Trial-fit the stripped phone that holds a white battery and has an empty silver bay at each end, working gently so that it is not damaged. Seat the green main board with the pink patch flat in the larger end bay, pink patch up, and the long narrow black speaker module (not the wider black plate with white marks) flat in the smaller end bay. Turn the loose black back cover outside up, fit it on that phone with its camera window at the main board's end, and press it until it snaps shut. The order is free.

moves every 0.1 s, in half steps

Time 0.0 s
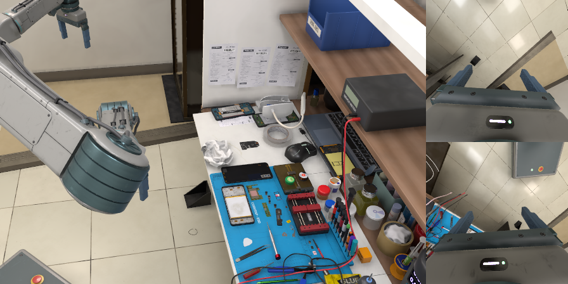C540 R452706443500600500417500556110e465612362 L379706628500600500417500556110e328666554

R497496499500500500460 L497498499
R511496506500504500500
R535496519500510500500
R568496537500518500500
R598494554500524500500
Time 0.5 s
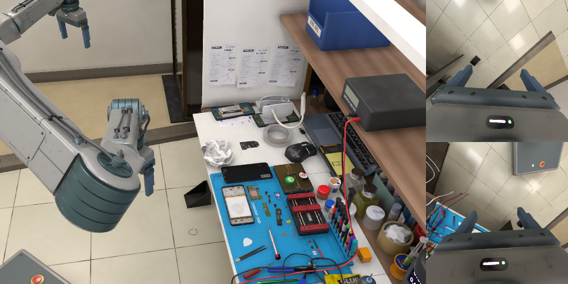C540 R457705445500600500420500560091e461621360 L379706628500600500417500556110e328666554

R616494565500530500500
R625494570500532500500
R627494574502532499500
R627494576501532497500
R629494575499534498500
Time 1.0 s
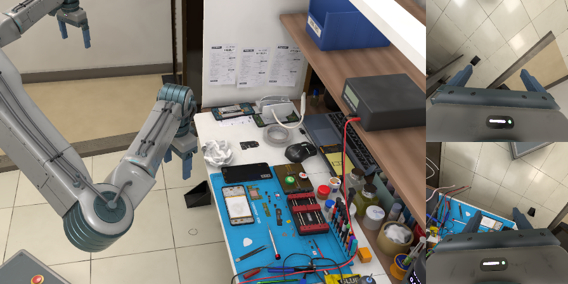C540 R485705461499600500437499577070e454652373 L379706628500600500417500556110e328666554

R629494575499534498500
R631492574499534498500
R631492574499534498500
R631492574499534498500
R631494574499534498500
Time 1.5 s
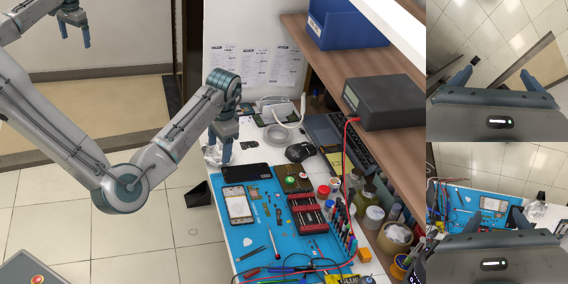C540 R510704475499600500455499589070e457666404 L379706628500600500417500556110e328666554

R631494574499532498500
R630492572500534496500
R616492565500530496500
R595492553498526496500
R564494534
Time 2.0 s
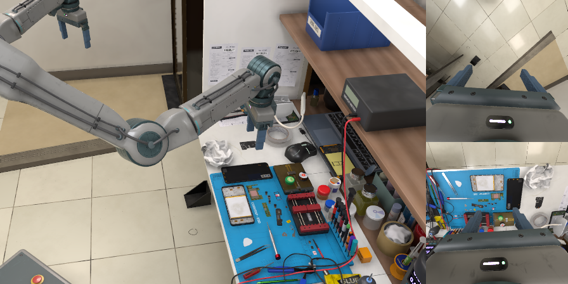C540 R537704491499600500477499597070e465660434 L379706628500600500417500556110e328667554

R534494517
R514496502500504496500
hold
hold
hold
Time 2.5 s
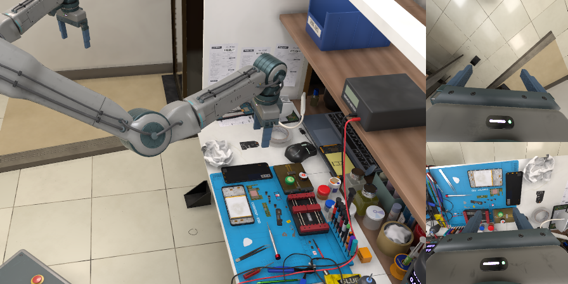C540 R540703492500600500480500598070e466658440 L379706627500600500417500556110e328667553

hold
hold
R497494499
R495492498
hold
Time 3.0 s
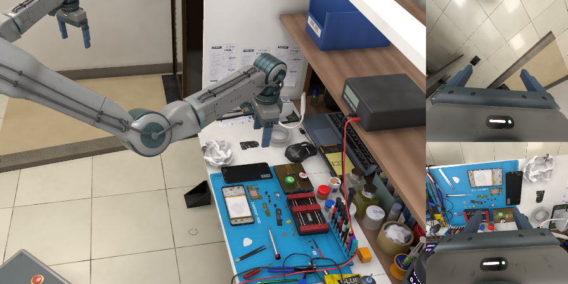C540 R540703492500600500480500598070e466658440 L379706628500600500417500556110e328667554

hold
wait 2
R497498499 L497500499
R497508499e502506510 L497508499e502508504
R497520499e502520510 L497522499e502520504
R497534499e502536510 L497536499e502536504
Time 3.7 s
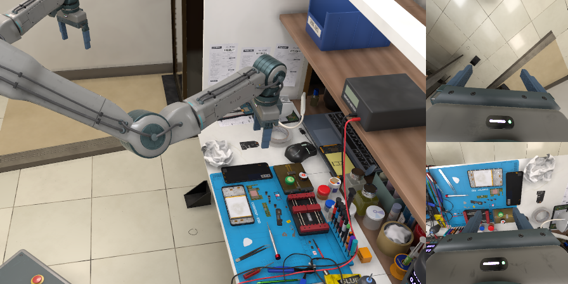C540 R540704492500600500480500598070e466659439 L379707628500600500417500556110e328668554

R497548499e502546510 L497550499e502546504
R497560499e500552509 L497560499e501550502
R497558499e500552509 L497560499e501550502
R496554500e500550509 L497554499e502550504
R496550500e502550508 L497550499e502548504
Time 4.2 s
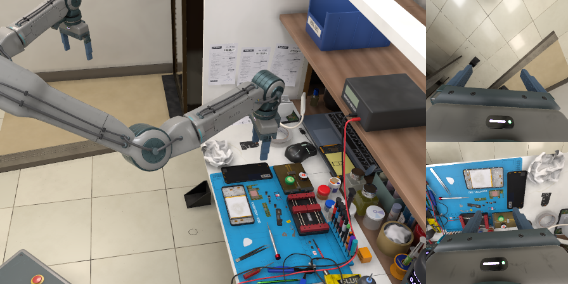C540 R540715492500600500480500598070e466670440 L379718628500600500417500556110e328679553

R496550500e502550508 L497550499e502548504
R497548499e502548508 L497550499e502548504
R497548499e502548508 L497552499e502548504
R497546499e502548508 L497548499e502548504
R497546499e502548508 L497546499e502548504
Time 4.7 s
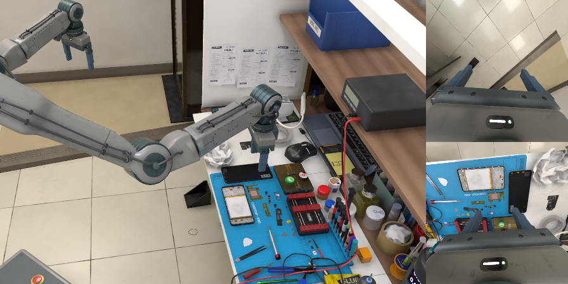C540 R540726492500600500480500598070e466680440 L379729627500600500417500556110e328689553

R497546499e502548508 L497548499e502548504
R497548499e502548508 L498550501e502548504
R497548499e502550508 L498550501e502548504
R497548499e502550508 L497548499e502550504
R496546500e501550506 L497548499e502550504
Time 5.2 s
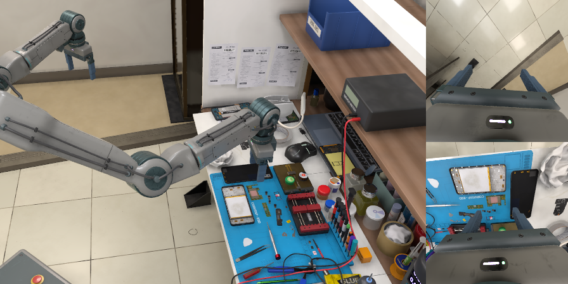C540 R540738492500600500480500598070e466691440 L379741628500600500417500556110e328700553

R496548500e501550506 L497550499e502550504
R497548497e501550506 L497550499e502550504
R497546497e502550508 L497546499e502550504
R497538499e503548507 L497538499e503548505
R497526499e503536507 L497528499e503536505
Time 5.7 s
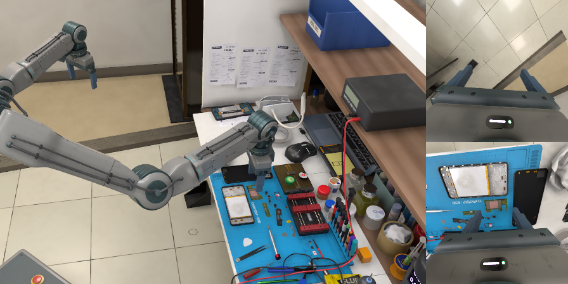C540 R540748492500600500480500598070e466702440 L379750628500600500417500556110e328711553

R497512499500500500500e503520507 Le502520504
hold
hold
hold
hold
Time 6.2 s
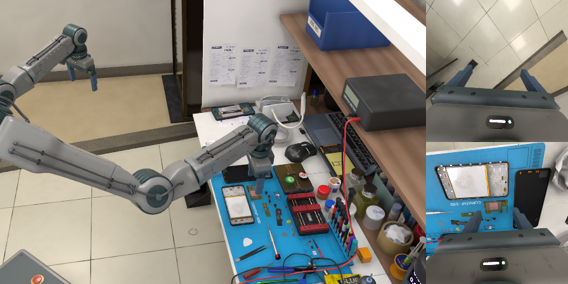C540 R540750492500600500480500598070e466705440 L379753628500600500417500556110e328714554

R499510498
R500524496
R499534494500502500500
R498534496
R499528498
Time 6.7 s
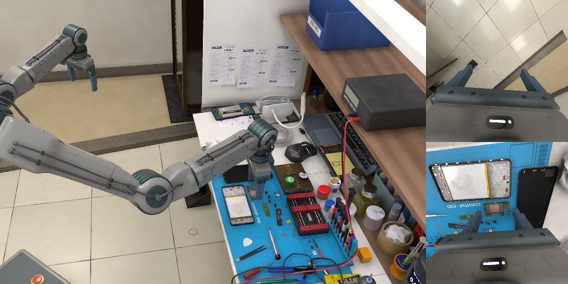C540 R540755492500600500480500598070e466706440 L379753628500600500417500556110e328714554

R497522499
R497516499
R497514499
hold
hold
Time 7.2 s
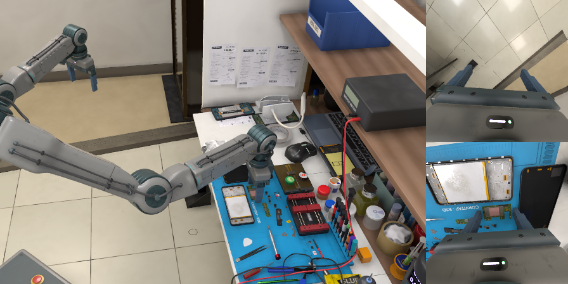C540 R541759492500600500481500598070e465706441 L378753627500600500417500556110e328714554

hold
hold
R497500499
R497498499500500500491
hold
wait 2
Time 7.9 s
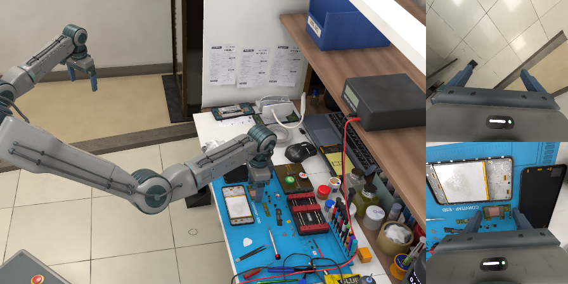C540 R541759491500600500481500598064e465706441 L379753627500600500417500556110e328714554

hold
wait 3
R496472500500496500500
R493450499500488500500
R487442500500466500500
R476452500500444500500
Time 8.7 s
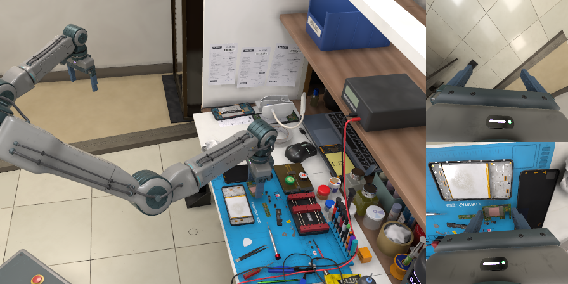C540 R540754492500600500474500596064e466706439 L379753628500600500417500556110e328714554

R469470499500428500500
R466482498500420500500
R469490499500418500500
R469494499500418500500
R467496500500418500500
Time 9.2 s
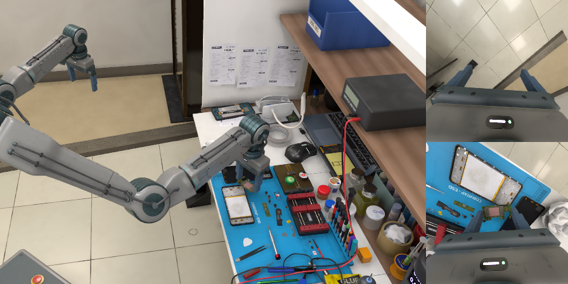C540 R534750492500600500427500569064e464709435 L379753627500600500417500556110e328714554

R466496498500418500500
R466498498500418500500
R467498500500418500500
R467500500500418500500
R469502499500422500500
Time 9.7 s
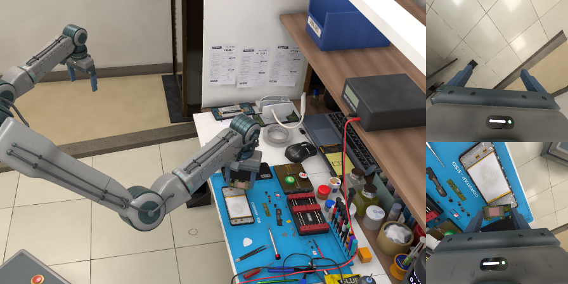C540 R528751491500600500401500516064e461712431 L379753627500600500417500556110e328714554

R473510499500436500500
R479516498500452500500
R487514500500472500500
hold
hold
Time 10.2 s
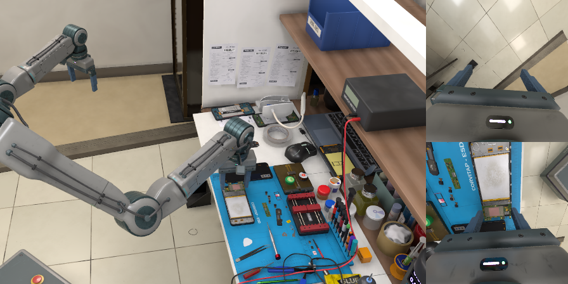C540 R524753491500600500401500484064e459714430 L379753627500600500417500556110e328714554

hold
hold
R497504499
R497512499
R497516499
R497514499
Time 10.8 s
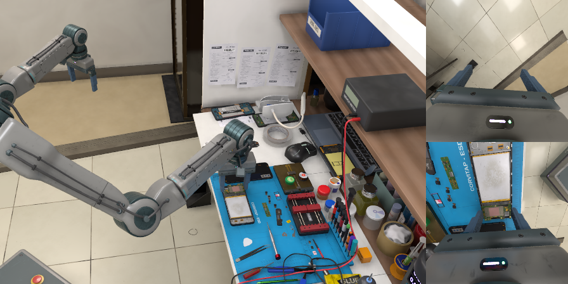C540 R524756491500600500401500483064e459715430 L379753627500600500417500556110e328714554

R497508499500498500500
R497504499
hold
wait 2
R498496501500500500504
hold
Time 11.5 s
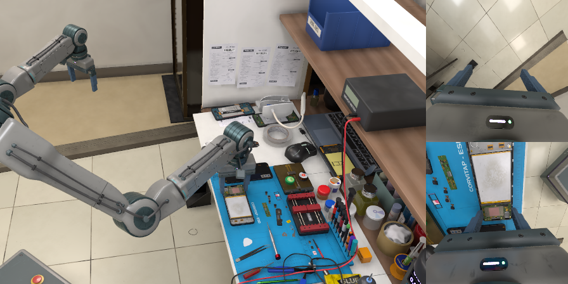C540 R524757491500600500402500483064e458715430 L379753627500600500417500556110e328714554

hold
hold
hold
hold
R499492498
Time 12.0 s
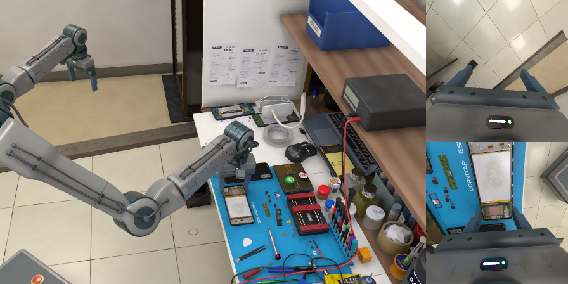C540 R524757491500600500402500483068e458715430 L379753627500600500417500556110e328714554

R499470498
R507448492500502500460
R538442472500508500460
R575452448500514500460
R604470430500518500500
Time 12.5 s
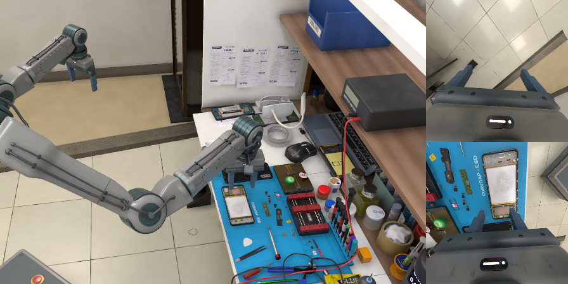C540 R532749486500600500401500487045e463711429 L378753628500600500417500556110e328714554

R619484423500520500470
R623494419502522499500
R618500421501522497500
R590516438499516498500
R556532459499510498500
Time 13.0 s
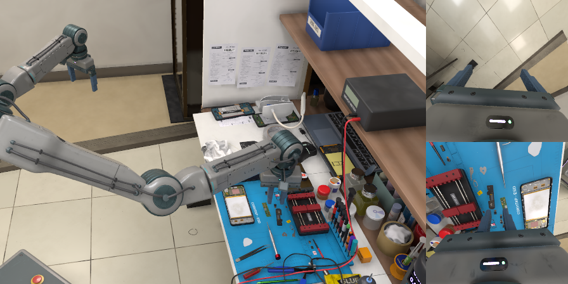C540 R555750472499600500400499501025e473697432 L379753627500600500417500556110e328714554

R526530479
hold
hold
R497498499
hold
hold
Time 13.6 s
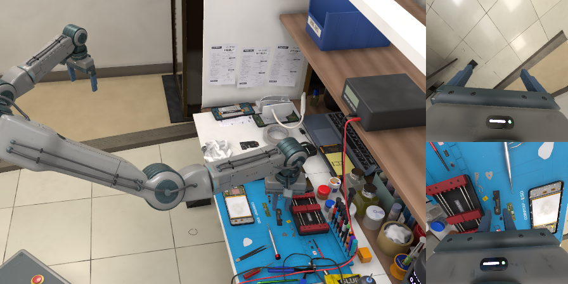C540 R558753470500600500400500502025e474694434 L379753627500600500417500556110e328714554

R496508502
R496518500
R496526500
R496524500
R496518500
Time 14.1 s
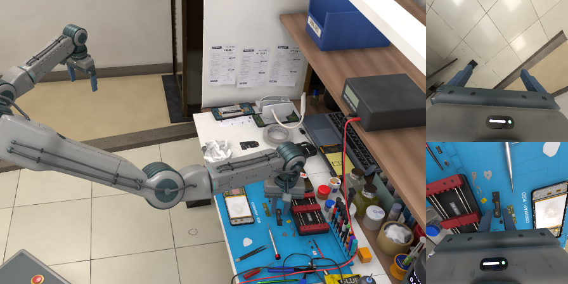C540 R557758470499600500400499502025e474695435 L379753628500600500417500556110e328714554

R497510499
R497504499
hold
hold
R497498499500502500488
hold
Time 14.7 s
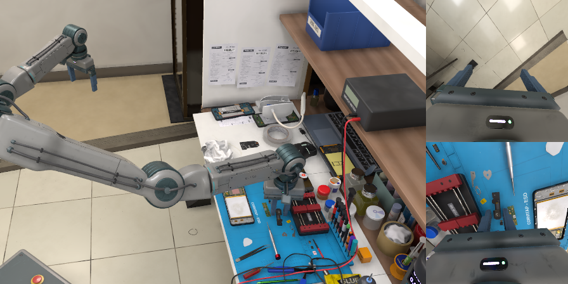C540 R557759470500600500400500502025e474695436 L378753627500600500417500556110e328714554

hold
hold
hold
hold
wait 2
R495474498
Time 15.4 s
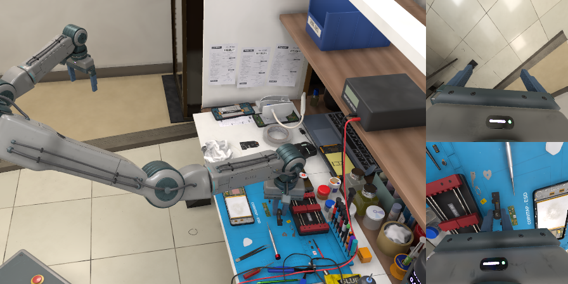C540 R557759470500600500400500503017e474695436 L379753627500600500417500556110e328714554

R492452497500506500500
R481440493500526500500
R466448489500548500500
R454468486500564500500
R451482485500572500500
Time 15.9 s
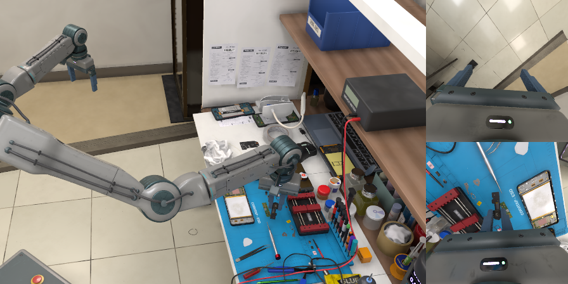C540 R553751469500600500404500530017e472698428 L378753627500600500417500556110e328714554

R451492485500574500500
R451496485500574500500
R450496483500574500500
R450496483501574502500
R450496483501574502500
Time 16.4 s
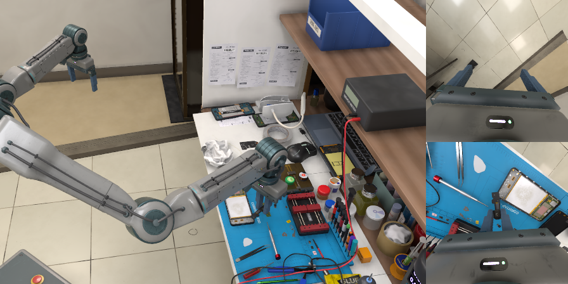C540 R543750465500600500433500574017e468703415 L379753627500600500417500556110e328714554

R451496485500574500500
R451498485500574500500
R452502487500572500500
R461510487500560500500
R472518491500544500500
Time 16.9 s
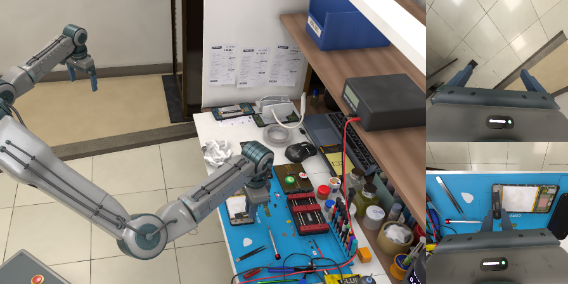C540 R535751463500600499472501596017e465704405 L379753627500600500417500556110e328714554

R482516495
R490508498503512501500
hold
hold
R497496499500500500500
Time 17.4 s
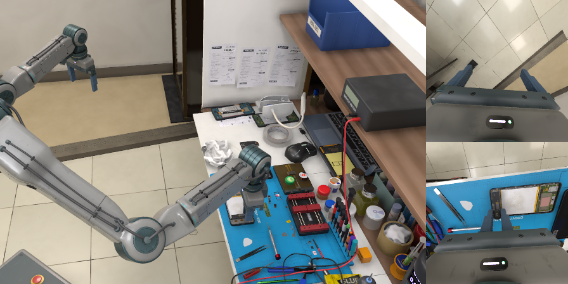C540 R533754462500600501483499599017e464705403 L379753627500600500417500556110e328714554

hold
R499502498
R499508498
R497514499
R497514499499500498500
R497510499
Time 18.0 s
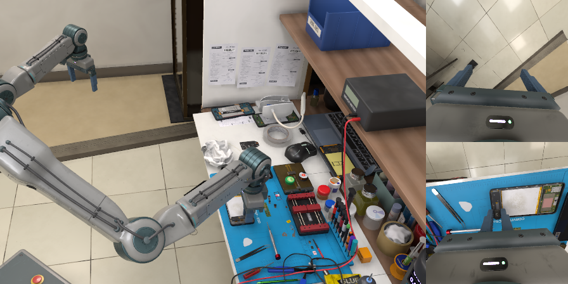C540 R533756462500600500483500599017e464706403 L379753627500600500417500556110e328714554

R497506499
R497502499
hold
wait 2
R497496499500500500510
R497496499500500500504
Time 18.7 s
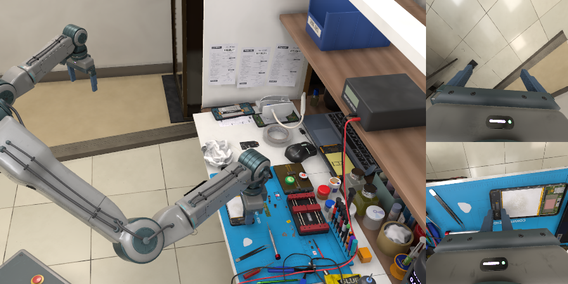C540 R533757462500600500483500599017e463707404 L379753627500600500417500556110e328714554

hold
hold
hold
hold
R497482499
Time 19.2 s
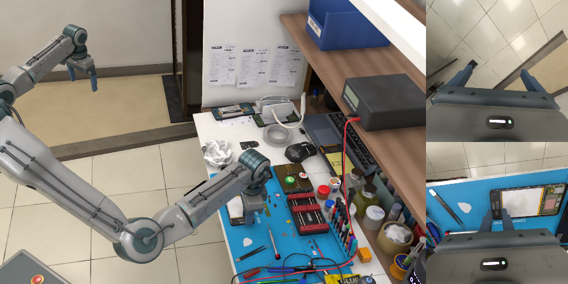C540 R533757462500600500483500599021e463707404 L379753627500600500417500556110e328714554

R497456499
R498436521500500500540
R501432559500500500540
R503446598500498500540
R506466627500498500540
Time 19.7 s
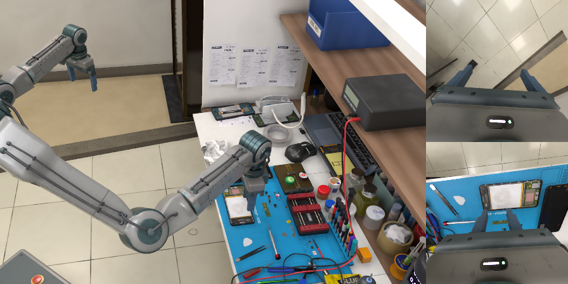C540 R534747472500600500483500598052e466706411 L378753627500600500417500556110e328714554

R507482644500498500540
R505490650500498500525 L498498501
R506494651
R505496650
R503506631
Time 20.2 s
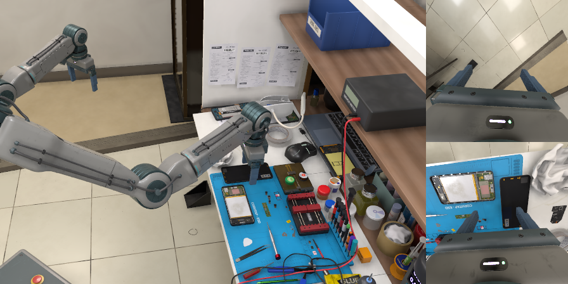C540 R536746500499600500482500598086e465705445 L379753628500600500417500556110e328714554

R501522597
R499528555
R497520523
R499508507
hold
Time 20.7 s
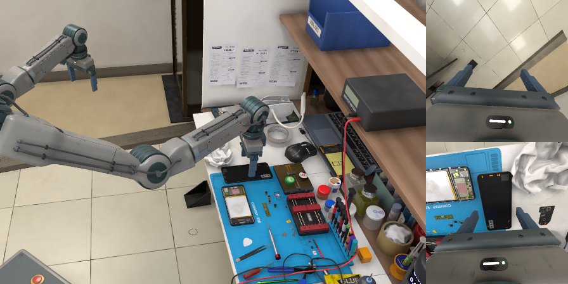C540 R536750513500600500482500598086e464701458 L379753628500600500417500556110e328714554

hold
hold
R496508500496500500500
R495522498493500499500
R496532500493500499500
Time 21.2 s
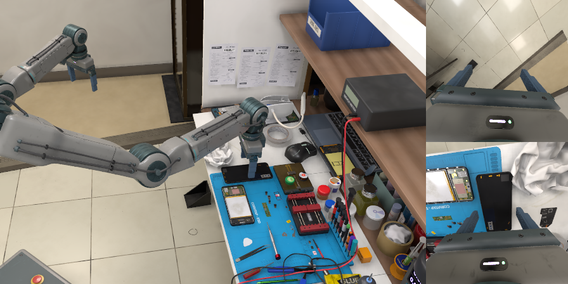C540 R536753513500600498482502598086e463701459 L379753628500600500417500556110e328714554

R497534499
R497528499
R497522499
R497514497
R497508499
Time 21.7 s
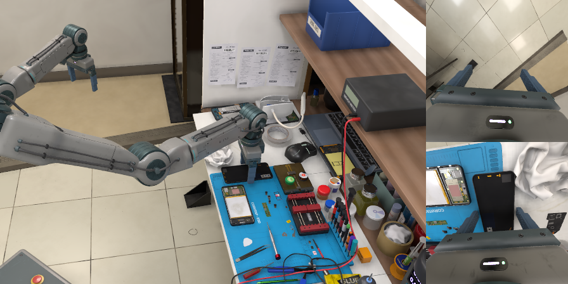C540 R536758513500600496482504598086e462701461 L379753628500600500417500556110e328714554

hold
R496500500
hold
R497496499500500500488
R497496499
hold
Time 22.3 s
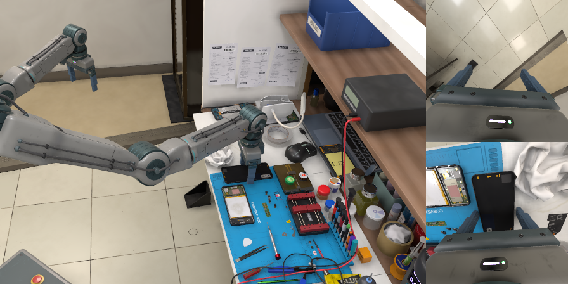C540 R536759513500600496481504598086e462701461 L379753628500600500417500556110e328714554

hold
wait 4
R495496498
hold
hold
hold
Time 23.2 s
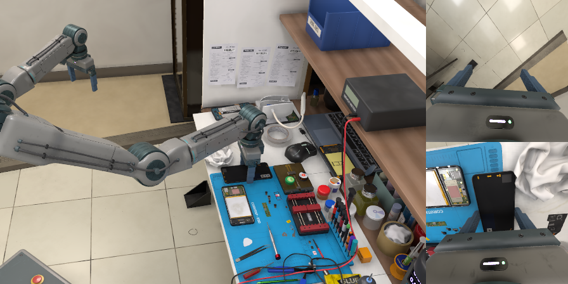C540 R535759513500600496481504598078e462702461 L379753628500600500417500556110e328714554

hold
R497476495 L523490487498500490460
R499452489 L553482476494500478460
R499422489 L591470458490500465460
R496404495500502500500 L617462448488498455500
R486402522504506500500 L635456440487498449460
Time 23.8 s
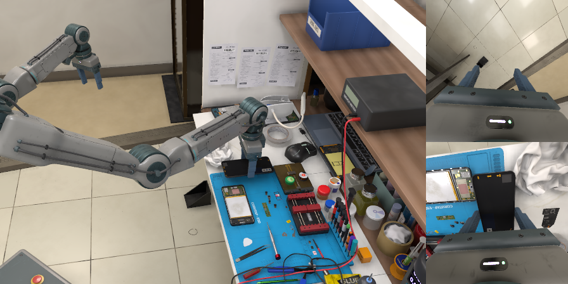C540 R536750512500600496482504598078e463701458 L391750622516599496418515556070e331714552

R475410551510510502500 L641454437486498447460
R464430580512516503500 L641454439486500445477
R457446597515518504500 L643452438486500445500
R454458605517520503500 L641452439486498445500
R453462608518520505500 L642450436485498443500
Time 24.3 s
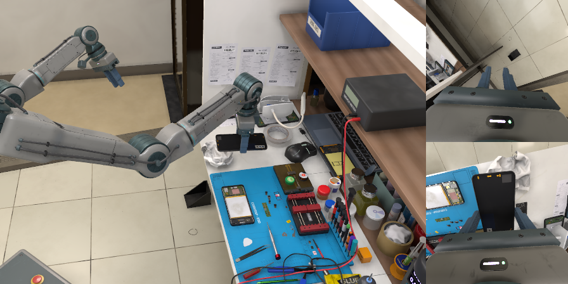C540 R529736527498600505492495600078e462698466 L421741610551585487431550552026e338713547

R453464608518520505500 L641448437485498443500
R453462608518520505500 L640446435485498443500
R453462608520520504500 L639446438486498445500
R453462608520520504500 L637446439486498445500
R453464608520520504500 L637444439487498444500
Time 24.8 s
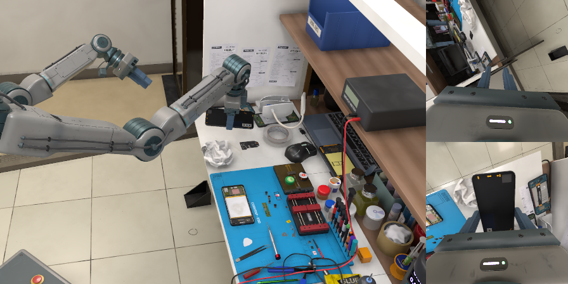C540 R521730547497599517506483598078e458694478 L448732598577560481453576545026e346711541

R455462607518520505500 L635444440487498444500
R453462608518520505500 L633444441487498444500
R456462604517520503500 L629444440486498445500
R461468591514518502500 L611450449487498453500
R468474570512514501500 L584462461490498465500
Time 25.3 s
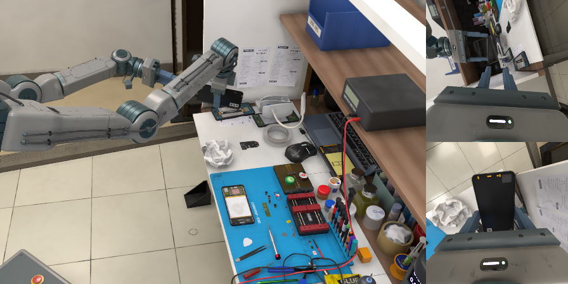C540 R512723569497596529520472594078e452688489 L476721586594524477486592537026e357701539

R480482542 L549476477494498478500
R488488521504504500500 L521488488
hold
hold
hold
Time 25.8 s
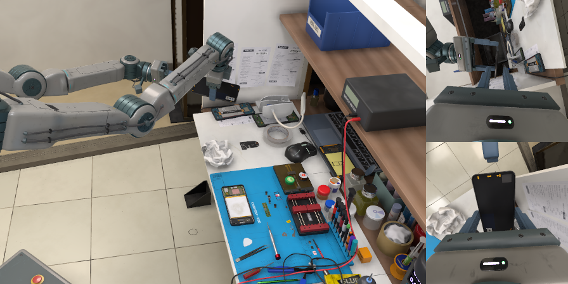C540 R509721577498594533525468591078e451686492 L486718582597511477497594533026e361694541

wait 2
R487496501 L495494498
R476496505
R464496508
R456494509
R458492509
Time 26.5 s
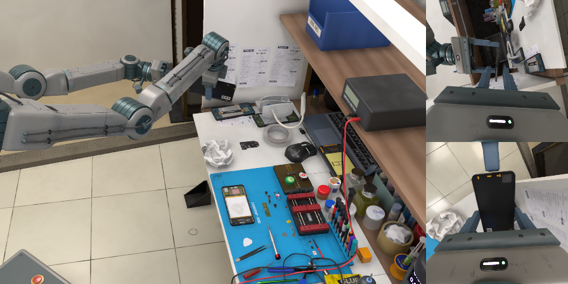C540 R505720578498594533525468591078e448689492 L486717583597511477497594533026e361694541

R463492506
R473494504
R481496502
hold
hold
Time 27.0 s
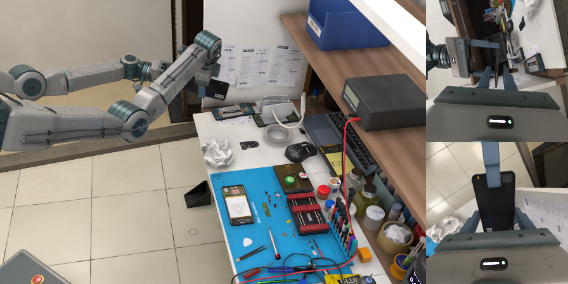C540 R500720579498594533525468591078e446692492 L486717583597511477497594533026e361694541

hold
L495496498502500499496
hold
hold
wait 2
L496494495500500500496
